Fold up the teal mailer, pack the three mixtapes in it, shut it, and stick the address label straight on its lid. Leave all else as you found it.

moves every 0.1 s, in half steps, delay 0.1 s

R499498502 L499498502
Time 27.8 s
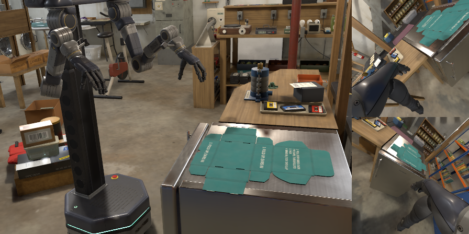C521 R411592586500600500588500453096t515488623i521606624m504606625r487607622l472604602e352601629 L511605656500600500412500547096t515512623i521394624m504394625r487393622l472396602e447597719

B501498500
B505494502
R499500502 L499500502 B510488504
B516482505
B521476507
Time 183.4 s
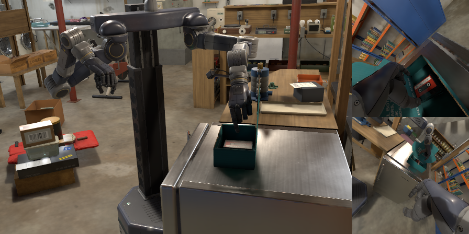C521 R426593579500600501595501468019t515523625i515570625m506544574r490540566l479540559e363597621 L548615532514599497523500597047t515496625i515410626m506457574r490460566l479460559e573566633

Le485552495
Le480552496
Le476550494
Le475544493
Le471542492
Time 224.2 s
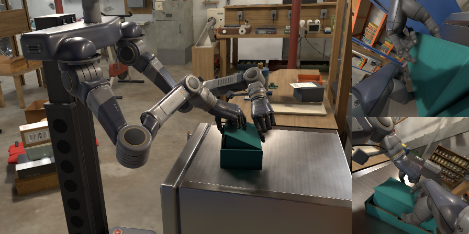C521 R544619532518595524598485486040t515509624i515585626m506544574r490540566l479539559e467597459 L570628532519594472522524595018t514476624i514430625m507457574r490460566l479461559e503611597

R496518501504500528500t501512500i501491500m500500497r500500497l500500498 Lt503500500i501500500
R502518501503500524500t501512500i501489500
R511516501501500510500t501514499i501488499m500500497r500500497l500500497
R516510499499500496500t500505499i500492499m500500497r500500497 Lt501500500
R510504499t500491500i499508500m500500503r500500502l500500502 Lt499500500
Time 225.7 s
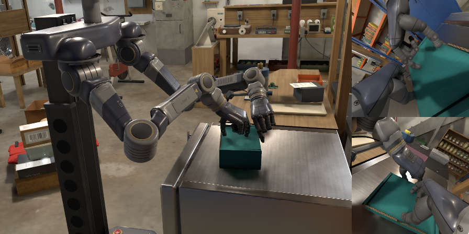C521 R546623531503597526599501485039t515511624i515586625m506544574r490540566l478539560e471595462 L570628532519594472522523595018t515477624i515430626m507457574r490460566l479461559e505611603

Ri500502500 Le517482537
Le517482535
Ri500502500 Le516480533
Ri500501500 Le516476533
Le516474533
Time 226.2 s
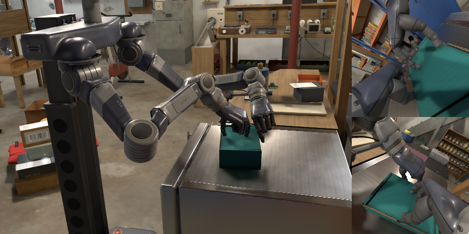C521 R546623531503597526599501485039t515510624i515585626m506544574r490540566l478539560e471595462 L570628532519594472522523595018t515477624i515430626m507457574r490460566l479461559e509606613

Ri500501500 Le517474528
Ri500501500
Ri500500499
hold
Ri500499500
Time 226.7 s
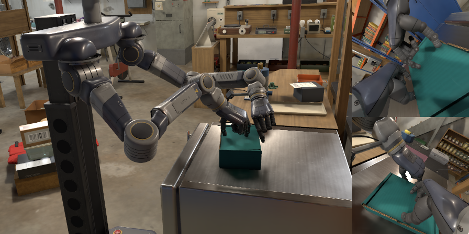C521 R546623531503597526599501485039t515510624i515585625m506544574r490540566l478539560e471595462 L570628532519594472521524595018t515477624i515430626m507457574r490460566l479461559e512602619

hold
R496500501t500504500i500494501
R496488501t500511500i500487500
R495470497t500511500i500488500e507480494 L503492503
R490448480500498500500t500510500i500488500e501470483 L511464516500498500500
R483436465499496498500t500509500i500496500e490472474 L517438528499496498500
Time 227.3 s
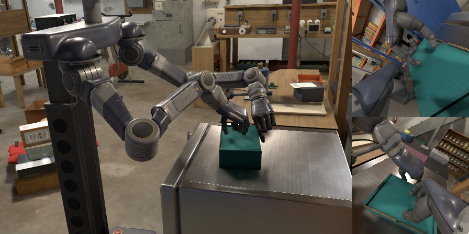C521 R546620531502597526599502485026t515519624i515574625m506544574r490540566l478539560e472593461 L571628532519594472522524595018t515477624i515430626m507457574r490460566l479461559e512602619

R486444467499492498500t500502500i500495500e486478475 L516436539499490496500
R492462473499486496500t500503500i500496500 L512448547498484492500
R499478482498482494500i500497500l500500499 L509464552497478490500
R500486487498478494500t501508498i501492498m500500499r500500499l501500498 L506478557495472489500
R504492493498474492500t500503499i500497499m500500501r499500500l501500500 L505488559494468487500e465530550
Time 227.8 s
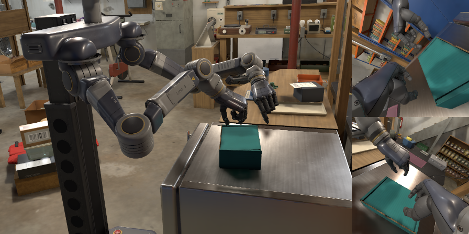C521 R544608523503597525600498495015t515525624i515567625m506544574r490540566l478539560e468588455 L575614543527593474511524596018t515477624i515430626m507457574r490460566l479461559e512600627

R505496496498472492500t501508498i501492498m500500498r500500498l500500499 L504494557496466487500
R505500496498472492500t499500500i499500500m500500501r500500501l500500501 L502496558496466487500
R507500494498472492500t500506499i500494499m500500498r500501498l500501498 L502496558495466485500
R505498496500472492500t499495502i499505502m500500502r500500501l500500501 L504494557495466485500
R505498496499472490500m500500501 L504494557495466485500
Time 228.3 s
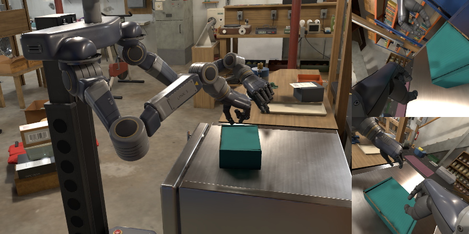C521 R546607521503597524597492521006t515532623i516561624m506543573r490540565l479539559e465589453 L578612559547586481484529594018t515477624i515430626m507457574r490460566l479461559e500610638

R505498496497472490500e497498497 L504496557495466485500
R505498496498472492500t500498500 L504496555494466487500
R507498496498472492500 L504494555494466487500
R507498496498472492500 L506496557495466485500
R505498496497472490500 L506496557495466485500
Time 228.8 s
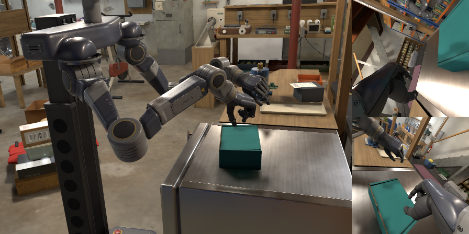C521 R548607520504597523587485547012t515528624i515565626m506544574r490540566l478539560e464590453 L580610576562578494459538583018t515477624i515430626m507457574r490460566l479461559e487620640

R503500497497472490500 L506496557496466487500
R505498496498472492500 L506496557496466487500
R505498496498472492500 L506494557495464485500
R505500496498470492500 L506494555495464485500
R505498496498470492500 L506496555496466487500
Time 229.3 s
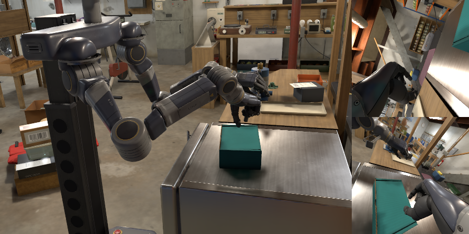C521 R550607519506597522570480569012t515528624i515565626m506544574r490540566l478539560e467590455 L583609592571569513440549564018t515477624i515430626m507457574r490460566l479461559e475628633

R505498496497472490500e517490508 L506496557496466487500
R507498496497472490500 L508496556495466485500
R505498496498472492500 L508494556495466485500
R505498496498472492500 L508494556495464485500
R505498496498472492500 L508496556495464485500
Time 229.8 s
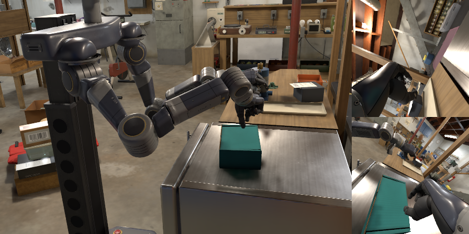C521 R552607518507597522547477585012t515528624i515565626m506544574r490540566l478539560e471589458 L585607608572561533431560539018t515477624i515430626m507457574r490460566l479461559e469633625

R505498496497472490500 L506496557496464487500
R505498496497472490500 L506494557496466487500e509498495
R505498496498472492500 L509494558495466485500
R505498496498472492500 L511494557495464485500
R505498496498472492500 L510494555495464485500
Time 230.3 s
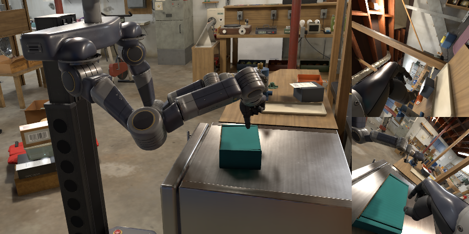C521 R554606517509597522520476595012t515528624i515565626m506544574r490540566l478539560e477586462 L588606625565554554431571513018t515477624i515430626m507457574r490460566l479461559e469633622

R505498494498472492500 L508492556495464485500
R505498494497472490500 L509492558495466485500
R505498496495472491500 L509492558495466485500
R506498498496474493500 L507494552496468487500
R502498499499486496500 L505496530498482492500
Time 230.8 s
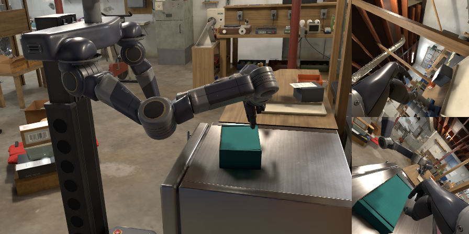C521 R557606515511597522492478597012t515528624i515565626m506544574r490540566l478539560e484580468 L590605641551548571442580488018t515477624i515430626m507457574r490460566l479461559e477630621

L500496508499494498500
R496498499500500500500
hold
hold
L498500501
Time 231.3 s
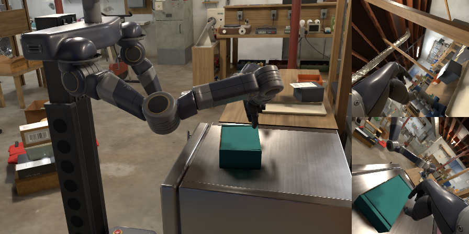C521 R557606515511597523485479597012t515528624i515565626m506544574r490540566l478539560e486579470 L591604645547547575446582482018t515477624i515430626m507457574r490460566l479461559e480629621

hold
R498500499 L498500499
R495500497 L498500499
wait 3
B500501498
B499509488
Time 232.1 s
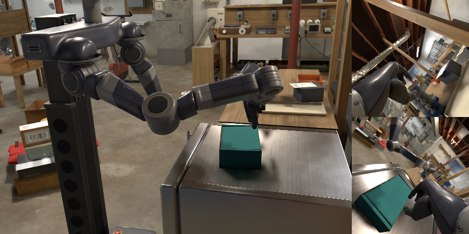C521 R557606515511597523485479597012t515528624i515565626m506544574r490540566l478539560e485579470 L591604645547547575446582482018t515477624i515430626m507457574r490460566l479461559e480629621

B498522471
B498534455
B498542444
B498545441
B498543444
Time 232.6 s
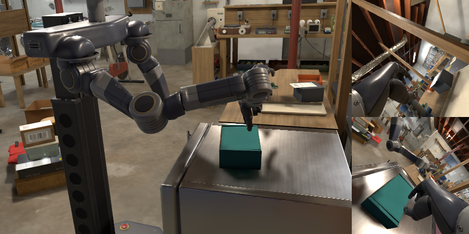C521 R552606511514597521498479598012t515528624i515565626m506544574r490540566l478539560e476579475 L602604635556547568444582489018t515477624i515430626m507457574r490460566l479461559e490629626

B498534454
B499521470
L494496494 B500508489
hold
hold
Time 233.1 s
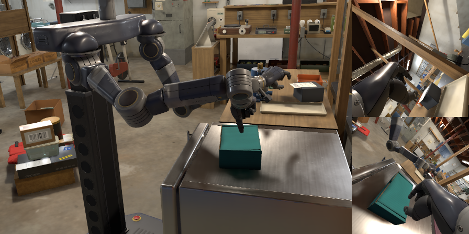C521 R547606508517597519512479597012t515528624i515565626m506544574r490540566l478539560e465579483 L614605624565548559443582497018t515477624i515430626m507457574r490460566l479461559e501629630

hold
R499498506
hold
hold
hold
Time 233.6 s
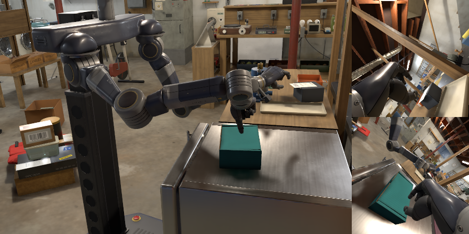C521 R547606508517597519511479597012t515528624i515565626m506544574r490540566l478539560e466579483 L614605624565548559443582497018t515477624i515430626m507457574r490460566l479461559e501629630

L499500506
L510512543
L523526582
L529534600
L531534599
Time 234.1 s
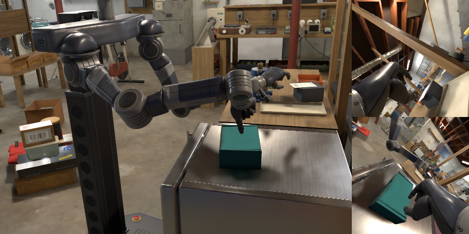C521 R546606507517597519511479597012t515528624i515565626m506544574r490540566l478539560e466579483 L617608633565548560443582497018t515477624i515430626m507457574r490460566l479461559e499630633

L529532595
L528530591
L530532585
L531534580
L532534574
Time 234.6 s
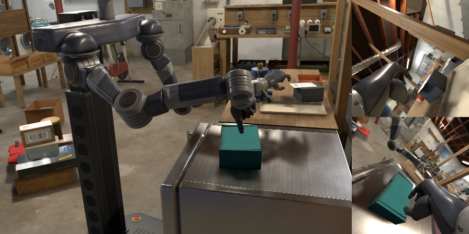C521 R547606507517597519511479597012t515528624i515565626m506544574r490540566l478539560e466579483 L626617659565548560443582497018t515477624i515430626m507457574r490460566l479461559e500629639

L529532562
L516518537
hold
hold
hold
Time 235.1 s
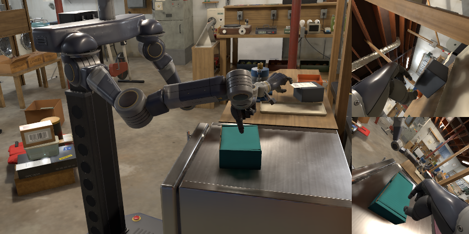C521 R547606508517597519511479597012t515528624i515565626m506544574r490540566l478539560e466579483 L632624672565548559443582497018t515477624i515430626m507457574r490460566l479461559e505625645

hold
hold
L498496497
hold
hold
L497496499
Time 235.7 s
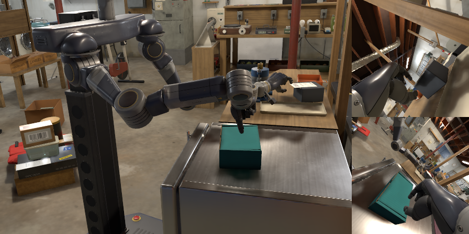C521 R547606508517597519511479597012t515528624i515565626m506544574r490540566l478539560e466579483 L632624671565548559443582497018t515477624i515430626m507457574r490460566l479461559e505625644

hold
hold
L514498510t500495500i500505500
L530498521
L537500526t500495500i500505500
L534500524t500495500i500505500
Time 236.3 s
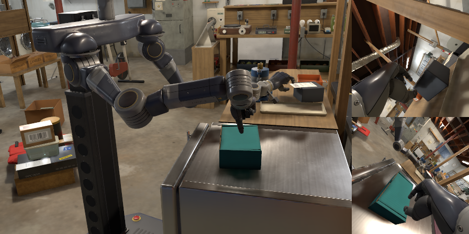C521 R547606508517597519511479597012t515528624i515565626m506544574r490540566l478539560e466579483 L637624674565547560443582497012t515473624i515434626m507457574r490460566l479461559e508623646

L520498513t500496500i500505500
Lt500496500i500506500
Lt500496500i501506500
Lt500496500i501506500
Lt500495500i501506500
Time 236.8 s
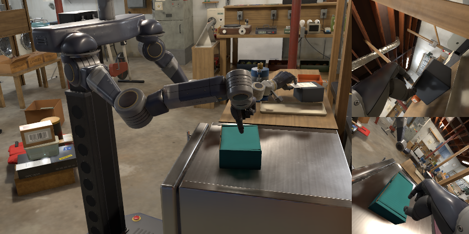C521 R547606508517597519511479597012t515528624i515565626m506544574r490540566l478539560e466579483 L641624677565547559443582497003t515467625i516441626m507457574r490460566l479461559e513618648

Lt499495500i500506500
Lt499495500i500505500
L497496502t500495500i500502500
L498488501t500494499
L501478502t501494498i502509497r500500499
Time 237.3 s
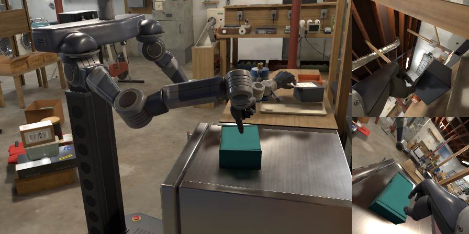C521 R546606507517597519511479597012t515528624i515565626m506544574r490540566l478539560e466579483 L641624677565547559443582497000t515462625i516445626m507457574r490460566l479461559e513619648

L504470502t501491496i503515495m500500497r500500497l500500498
L506464501
L509456499t500492497i501510496m500500497r500500497l501500497
L512454500t500494498i500506498m500500497r500500497
L513456499m500500497r500500497l501500498
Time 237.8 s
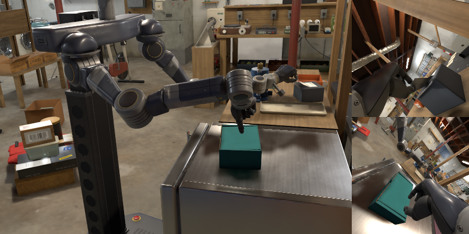C521 R547606508517597519511479597012t515528624i515565626m506544574r490540566l478539560e466579483 L643615677565548559443582497000t515460624i517450625m507457571r490460563l479461557e515617647

L513458499m500500497r500500497l500500498
L503456498m500500497r500500497l500500498
L491448496r500499498l500499498
L483444480m500499498
L478446464
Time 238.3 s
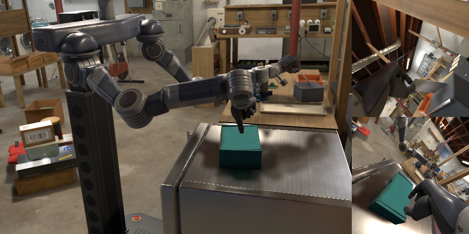C521 R547606508517597519511479597012t515528624i515565626m506544574r490540566l478539560e466579483 L645603677565548559443582497000t515460624i517449625m507457566r491459559l479460554e519614646

L485466472r499499499l500499499
L494486490
hold
hold
hold
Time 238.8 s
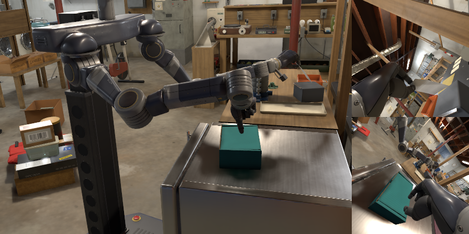C521 R547606508517597519511479597012t515528624i515565626m506544574r490540566l478539560e466579483 L643597672565548559443582497000t515460624i517449625m507456566r490458558l478459553e518616643

hold
L496496500
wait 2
L496498500
hold
Lt502494498
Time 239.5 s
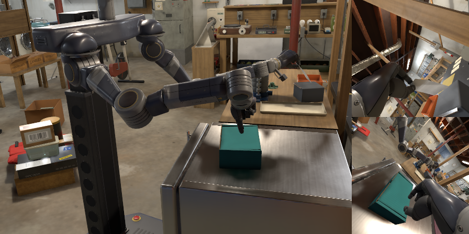C521 R547606508517597519511479597012t515528624i515565626m506544574r490540566l478539560e466579483 L643597672565547559443582497000t515460624i517449625m507456566r490458558l478459553e518616643

L483494480500508500500
L462486446501520502500
L444482424501526502500e452536506
L439480418501530502500
L440482419499530503500t502493498i501507498m500500499r500499499
